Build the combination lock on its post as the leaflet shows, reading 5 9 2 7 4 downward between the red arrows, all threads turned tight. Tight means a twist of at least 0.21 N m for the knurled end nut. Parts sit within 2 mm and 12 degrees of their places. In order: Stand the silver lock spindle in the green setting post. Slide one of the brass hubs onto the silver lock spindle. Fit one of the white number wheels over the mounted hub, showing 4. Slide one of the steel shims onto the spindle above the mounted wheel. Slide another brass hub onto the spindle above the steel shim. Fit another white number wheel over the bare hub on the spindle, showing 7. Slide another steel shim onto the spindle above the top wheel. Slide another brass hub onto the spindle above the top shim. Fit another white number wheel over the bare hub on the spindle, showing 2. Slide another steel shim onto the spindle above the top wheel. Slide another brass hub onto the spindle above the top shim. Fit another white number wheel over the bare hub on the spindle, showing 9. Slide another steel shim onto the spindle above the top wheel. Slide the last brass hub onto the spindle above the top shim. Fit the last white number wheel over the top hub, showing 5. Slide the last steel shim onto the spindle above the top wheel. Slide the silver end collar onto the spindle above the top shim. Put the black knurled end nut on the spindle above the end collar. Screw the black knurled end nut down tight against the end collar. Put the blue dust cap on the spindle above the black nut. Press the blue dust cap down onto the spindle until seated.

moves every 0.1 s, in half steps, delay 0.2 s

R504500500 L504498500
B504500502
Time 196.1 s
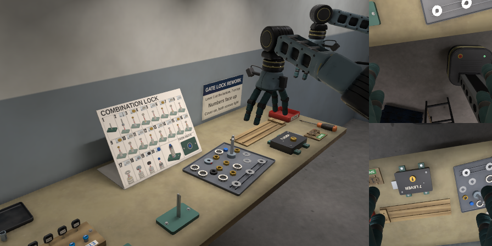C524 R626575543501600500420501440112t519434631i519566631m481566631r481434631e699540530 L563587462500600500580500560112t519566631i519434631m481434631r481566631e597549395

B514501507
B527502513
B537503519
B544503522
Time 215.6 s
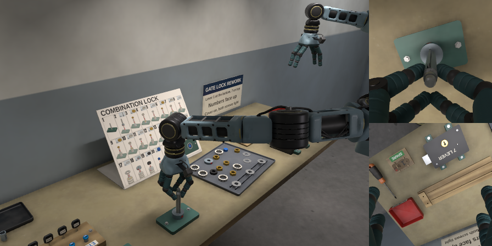C524 R639575591501600500404501471112t519434631i519566631m481566631r481434631e712535574 L496647445503600500412502452008t519512630i519488630m481494628r481506628e565579418

hold
Lt500495499i500509497m500505498r500495498
Lt500499500i500499500m500499500r500499500
Lt500502500i500498500m500498500r500502500
L502494500t500504500i500496500m500496500r500504500
L504472500t500510500i500491500m500489501r500512501
L504444504t500509500i500491500m500487502r500514502
L515416519500498500500m500488502r500512502
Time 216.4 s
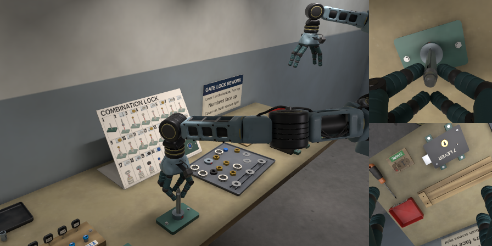C524 R639575591501600500404501471112t519434631i519566631m481566631r481434631e712535574 L496646445503600500412502453015t519516630i519485630m481491628r481509628e565579418

L529406542500494500500t500502500r500508501
L549428579500490500500t500501501m500495501
L567464612500488502500
L581502633500486502500r500501501
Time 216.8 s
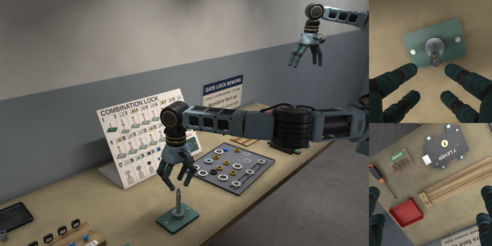C524 R639575591501600500404501471112t519434631i519566631m481566631r481434631e712535574 L499633451502600500413502450031t519524630i519477631m481478631r481523630e566576416

L587528641500486500500e490492527
L589544643502486500500e485488541
L589550643502488500500
L589554643502488500500
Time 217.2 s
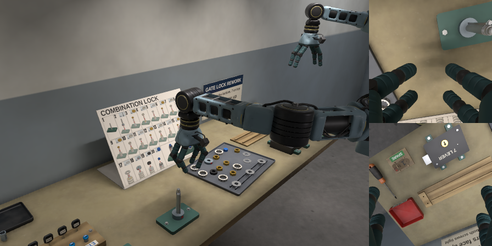C524 R639575591501600500404501471112t519434631i519566631m481566631r481434631e712535574 L509634470501600500417501445032t519524631i519476631m481476631r481524631e565575419

L590554644502488500500
L590556644502488500500
L590556644502488500500
L590556644502488500500e489500613
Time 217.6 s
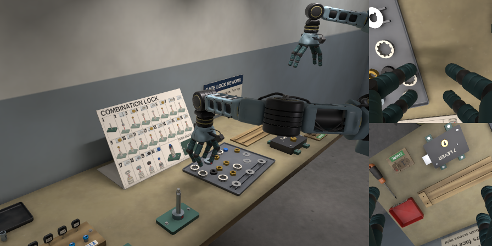C524 R639575591501600501404501471112t519434631i519566631m481566631r481434631e712535574 L522642492500600500421500439032t519524631i519476631m481476631r481524631e562574430

L587556641502488500500e496504621
L580552627502488500500
L569548608
L553538581502494500500
